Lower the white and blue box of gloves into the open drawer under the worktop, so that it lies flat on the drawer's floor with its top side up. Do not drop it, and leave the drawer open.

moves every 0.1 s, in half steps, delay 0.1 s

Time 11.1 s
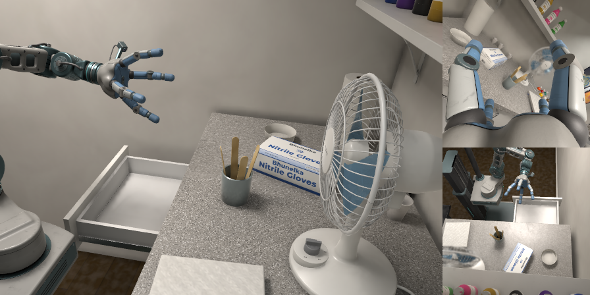C529 R461582473596507474474499403160t500407658i593500658m500593658r407500658e362560447

hold
R500496500
R500486500e500486500
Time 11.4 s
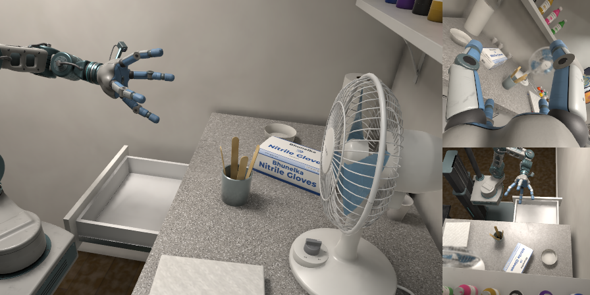C529 R461582473596507474474499403160t500407658i593500658m500593658r407500658e362560447

R500470500e500470500
R500458500e500458500
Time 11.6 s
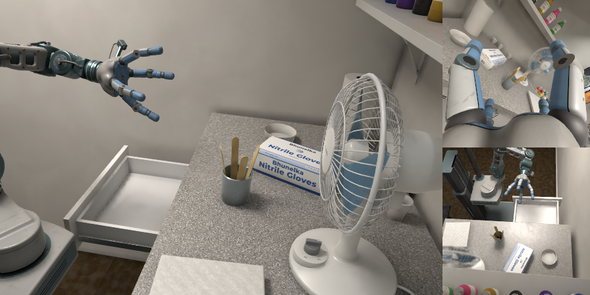C529 R461580473596507474474499403160t500407658i593500658m500593658r407500658e362559446

R500448500e499456497
R500448500e499456497
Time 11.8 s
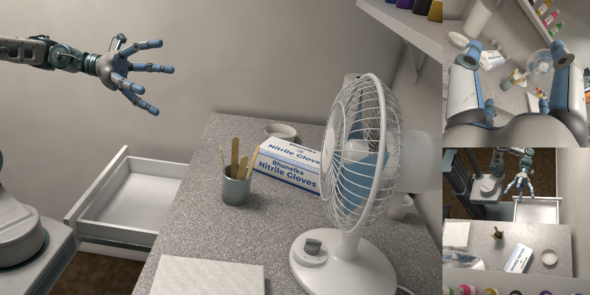C529 R461575473596507474474499403160t500407658i593500658m500593658r407500658e362555446

R500454500e500456500
R502458501e500456500
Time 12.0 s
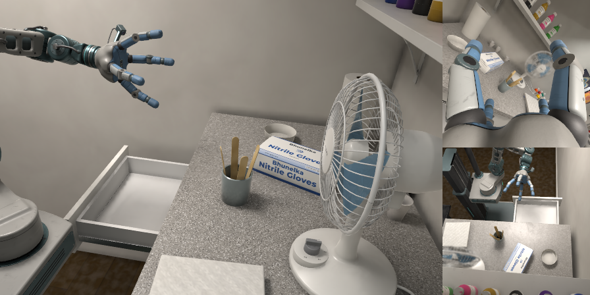C529 R461569473596507474474499403160t500407658i593500658m500593658r407500658e362551446

R502458501e500456500
R500456500e500456500
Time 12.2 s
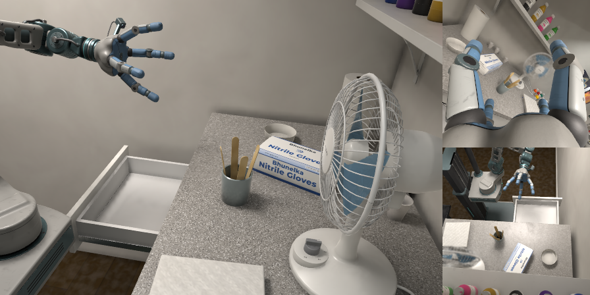C529 R461565473596507474474499403160t500407658i593500658m500593658r407500658e362546446

R500456500e500456500
R500458500e500456500
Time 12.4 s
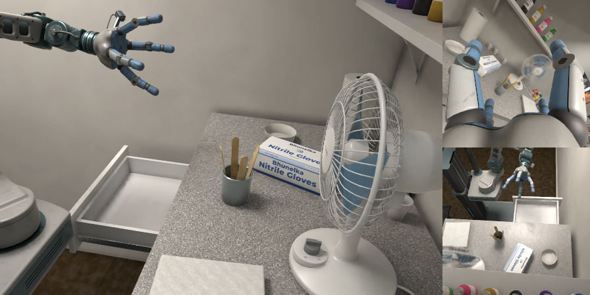C529 R461560473596507474474499403160t500407658i593500658m500593658r407500658e362541446

R500458500e500456500
R500458500e500456500
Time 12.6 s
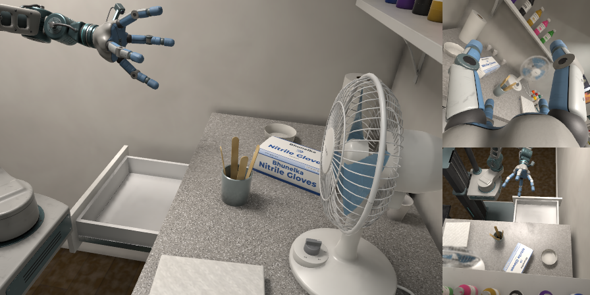C529 R461556473596507474474499403160t500407658i593500658m500593658r407500658e362537446

R500466500e501458503
R501478498e501468503
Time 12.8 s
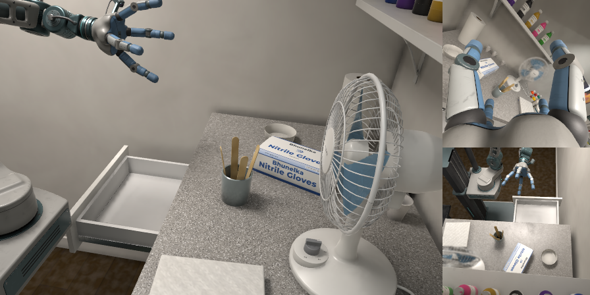C529 R461552473596507474474499403160t500407658i593500658m500593658r407500658e362532446

hold
R500498500
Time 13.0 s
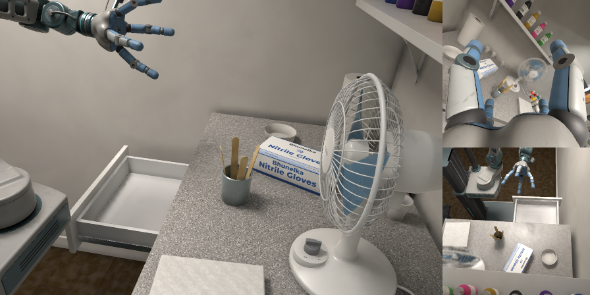C529 R461550473596507474474499403160t500407658i593500658m500593658r407500658e362529446

hold
hold
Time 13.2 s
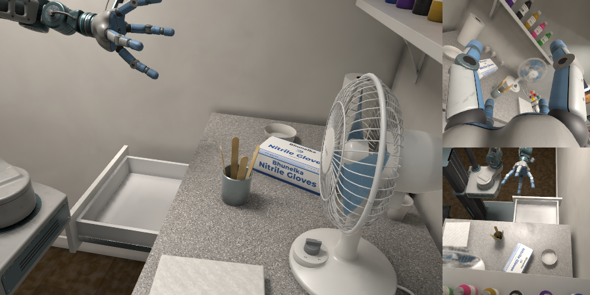C529 R461550473596507474474499403160t500407658i593500658m500593658r407500658e362528447

hold
Ri501500499r499500499
Ri508500496r492500496
Ri518500491r482500491
